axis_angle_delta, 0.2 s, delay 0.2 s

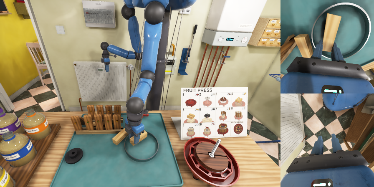R 285 -267 120, 0 0 -100, 0 100 0, 30. L 324 544 45, 0 0 -100, -28 96 0, 31. Base. Camera 507 968 617, -37 -76 -53, -91 41 5

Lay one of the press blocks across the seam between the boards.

right position: 0.0 0.0 0.0
left position: -2.5 4.0 5.0; rotation: 0.02 -0.02 1.00 4.7; gripper: 0.0
base: 0.0 0.0 0.0
